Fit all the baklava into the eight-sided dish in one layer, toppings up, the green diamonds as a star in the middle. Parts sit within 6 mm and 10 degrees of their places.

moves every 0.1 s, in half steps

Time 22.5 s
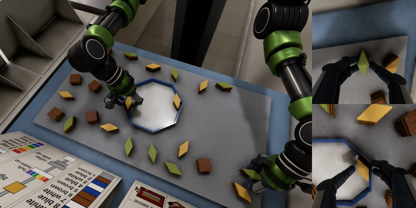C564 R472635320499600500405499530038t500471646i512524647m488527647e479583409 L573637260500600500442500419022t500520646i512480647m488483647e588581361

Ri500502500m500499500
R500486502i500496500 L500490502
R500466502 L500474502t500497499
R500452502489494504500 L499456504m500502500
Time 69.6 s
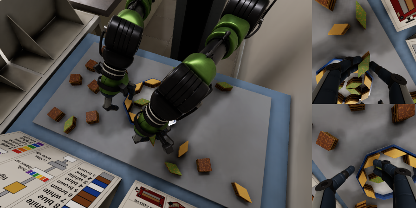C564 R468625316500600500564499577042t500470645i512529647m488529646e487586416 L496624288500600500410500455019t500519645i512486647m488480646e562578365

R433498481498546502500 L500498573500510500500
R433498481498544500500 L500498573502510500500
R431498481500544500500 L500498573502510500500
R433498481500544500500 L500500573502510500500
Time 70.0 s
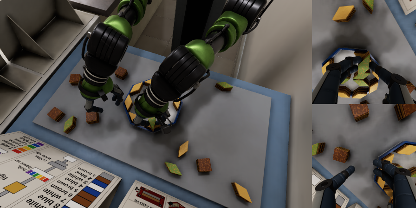C564 R457625313501600500582499558042t500470645i512529647m488529646e484583409 L496624300500600500408500461019t500519645i512486647m488480646e565582373

R433498481500544502500 L499502569500510500500
R435500480500544502500 L500506561500510500500
R437506482500542502500 L501508549500508500500
R444514485500540502500 L501508535
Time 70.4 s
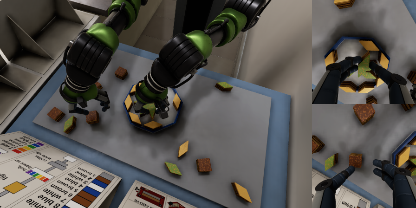C564 R446626309500600500594500535042t500470645i512529647m488529646e480579401 L496625310500600500406500466019t500519645i512486647m488480646e568585379

R455520488500534500500 L502504518
R470520494500524500500
R485512497498514500500
hold
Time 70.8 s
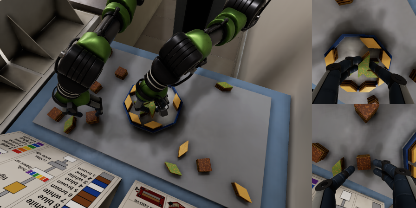C564 R441629308500600500597500522042t500470645i512529647m488529646e477576396 L496626311500600500406500466019t500519645i512486647m488480646e569586381

hold
hold
hold
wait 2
R502516502t500497500i500503500m500503500 L503504504
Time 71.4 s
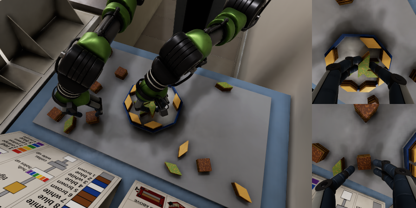C564 R440629308500600500598500522042t500470645i512529647m488529646e477576396 L496626311500600500406500466019t500519645i512486647m488480646e569586381

R502534500 L505510505500496500500
R502540502t500498500m500502500 L505520505
R502532500 L503524504
R500520502 L501528504
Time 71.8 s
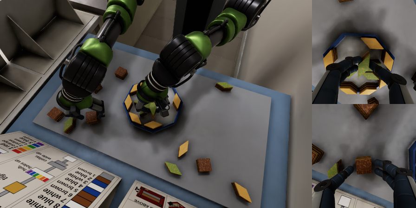C564 R441635308500600500598500522047t500468645i512531647m488531646e477576396 L496629311500600500407500464019t500519645i512486647m488480646e570586381

L500530502
L500532502
L500528502
L502520502
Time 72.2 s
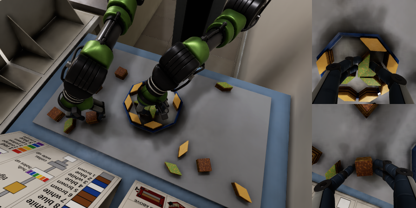C564 R440636308500600500598500522047t500468645i512532647m488531646e477576396 L496634311500600500407500464019t500519645i512486647m488480646e570587382

hold
hold
hold
hold
Rt500505500i500495500m500495500 Lt500499500i500501500m500501500
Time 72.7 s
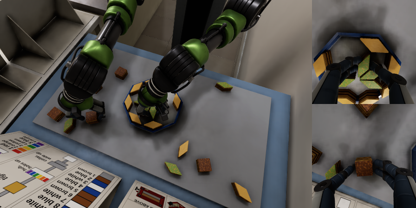C564 R440636308500600500598500522047t500468645i512532647m488531646e477576396 L496635311500600500407500464019t500519645i512486647m488480646e570587382

Lt500499500i500500501m500499500
Rt500505500i500495500 Lt500502500i500498500m500498500
Rt500505500i500495500m500495500 Lt500503500i500497500m500497500
Rt500505500i500495500m500495500 Lt500505500i500496499m500496500
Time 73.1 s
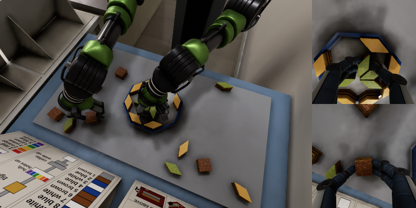C564 R440636308500600500598500522037t500473645i512527647m488527646e477576396 L496635311500600500407500464022t500521645i512485647m488478646e571587382

Rt500499500i500499500m500499500 Lt500507500i500489500m500493500
Rt500502499i500498499m500499499 Lm500496500
Li500492500
Rt500505499m500498499
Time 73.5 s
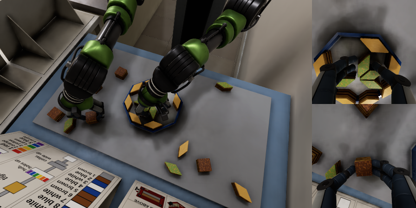C564 R440636308500600500598500522036t500473645i512526646m488526646e477576396 L496635311500600500407500464036t500527646i512475647m488473646e571587382

Ri500498500m500498500
R502488502t500503500 L500486502
R502472502i500497500 L501464504
R504456501 L507448495500506500500
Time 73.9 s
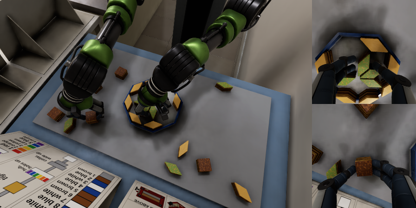C564 R441635307500600500598500522035t500474645i512526647m488526646e477576396 L496633311500600500407500464037t500528645i512474647m488473646e570587382

R507446503 L518448478500516500500
R518448500 L533460459500528500500
R538456499502498500500 L547472440500536500500
R567468497502494500500 L556482430500540500500
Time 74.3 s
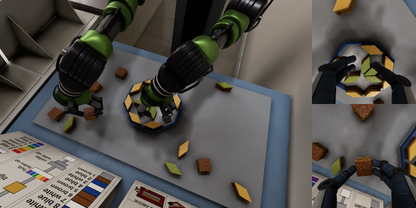C564 R442628308500600499598500522035t500474646i512525647m488525646e478576396 L499627307500600500403500474037t500528645i512474647m488473646e570585378

R591478498500490500500 L560490423500540500500
R607488497500488500500 L562494423500542500500
R616494498500486500500 L562496423500542500500
R618496497500486500500 L560500423500542500500
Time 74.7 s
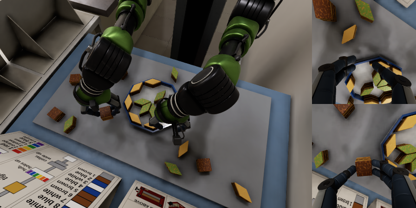C564 R459624306500600500596500528034t500474646i512525647m488525646e484577398 L511625293500600500400500501037t500528645i512474647m488473646e570582368

R618498497500486500500 L557506428500544500500
R616500498500486500500 L551514437500542500500
R610502499500488500500 L541520449500540500500
R598506499500490500500 L528518466500530500500
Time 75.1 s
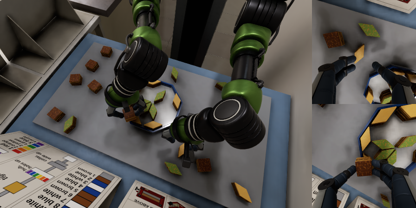C564 R479624306499600500593501536034t500474646i512525647m488525646e491578398 L519628281500600500403500525037t500528645i512474647m488473646e570576357

R577508499500492498500
R553506500 L506504497
hold
R511500502
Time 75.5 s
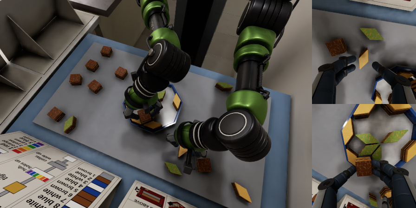C564 R489626305500600500592500539034t500474646i512525647m488525646e495578398 L521629279500600500405500532037t500528645i512474647m488473646e570574354

hold
hold
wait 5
R497498505
hold
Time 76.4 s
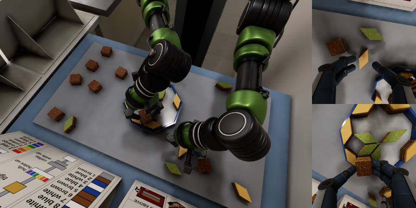C564 R490626305500600500592500539034t500474646i512525647m488525646e495578398 L521629279500600500405500532037t500528646i512474647m488473646e570574354

hold
hold
R499502504500498500500 L500518502t500499500
R499506504500496500500 L499534504m500501500
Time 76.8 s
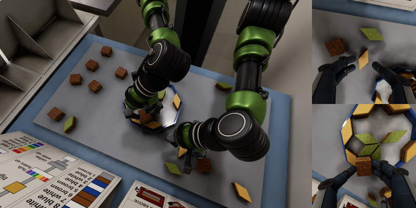C564 R489626305500600500592500539034t500475646i512525647m488525646e495578398 L521631279500600500405500532037t500527645i512474647m488473646e570574354

R499514504 L499540504
R499520504 L499532504498502500500
R501524504 L501520504
R501524504
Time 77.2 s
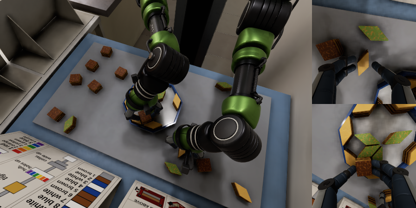C564 R489629306500600500591500541034t500475646i512525647m488525646e495578399 L521636279500600500406500533036t500527645i512474647m488474646e570574354

hold
hold
R498502502
hold
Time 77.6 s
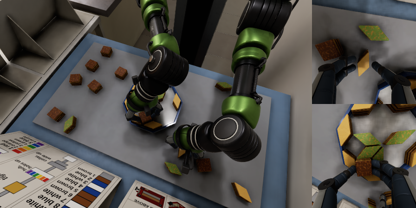C564 R489631306500600500591500541034t500475646i512525647m488525646e495578399 L521636279500600500406500533036t500527645i512474647m488474646e570574354

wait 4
L498498502
hold
hold
Ri500499500 Lt500495500i500505500m500504500
Rt500499500i500499500m500499500
Rt500498500i500502500m500502500 Lt500495500i500505500m500504500
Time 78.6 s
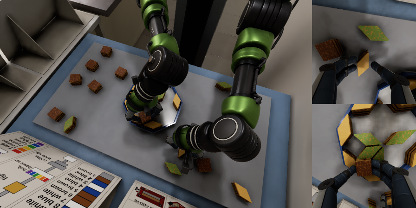C564 R489631306500600500591500541034t500474646i512525647m488525646e495578399 L521636279500600500406500533030t500524645i512477647m488477646e570574354

Rt500497500i500503500m500503500 Lt500495500i500505500m500504500
Rt500496500i500505500m500505500 Lt500495500i500505500m500504500
Rt500496500i500505500 Lt500495500i500505500m500504500
Lt500500499i500505500m500499500
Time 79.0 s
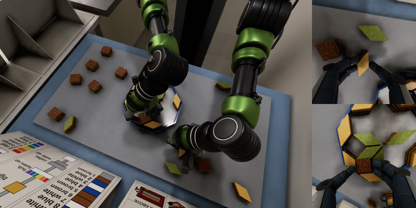C564 R489631306500600500591500541042t500470646i512529647m488529646e495578399 L521636279500600500406500533022t500519646i512481647m488479647e570574354

Ri500503500 Lt500499500i500501500m500501500
Lt500496499i500502499m500502499
Li500501499
R500490502 L498488502
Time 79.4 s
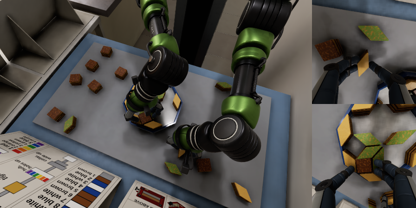C564 R489631306500600500591500541045t500469646i512531647m488530646e495578399 L521636279500600500406500533021t500518646i512482647m488479646e570574354

R500478502 L498472502i500502499
R486470501500502500500t500499500 L499456504m500503500
R459468500500506500500i500499500 L499446506
R426474496500512500500 L495448517
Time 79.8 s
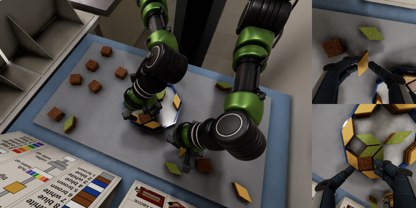C564 R487627305500600500592500540045t500469646i512531647m488530646e494578399 L521631279500600500406500533020t500518646i512482646m488480647e570574354

R395482492500518500500 L490456531500504500500
R374488490500522500500 L481468549502508500500
R364492490500522500500 L476478566502514500500
R362496492500522502500 L472486577500516498500
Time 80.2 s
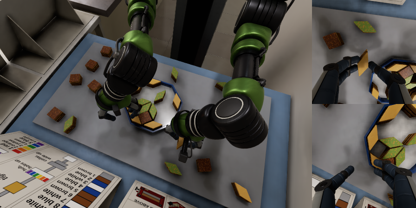C564 R468625304501600500596499529045t500468646i512530647m488530646e487576395 L518625286500600500407500536020t500518646i512482646m488480647e570577358

R362496490500522502500 L471494583500518498500
R362498490498522502500 L473498581500518500500
R362498490498520500500 L473502579500518500500
R366502492498518500500 L477506568502516500500
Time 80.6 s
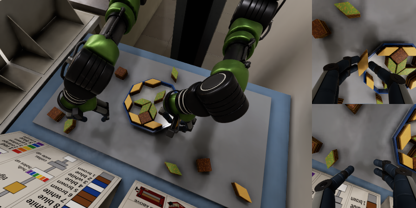C564 R445625302500600500599500517045t500468646i512530647m488530646e478571390 L514624299500600499411500546020t500518646i512482646m488480647e570581367

R372506491500518500500 L482508554502512500500
R386512492500516502500 L487506537502508500500
R409518493500512502500 L494504522
R440518497
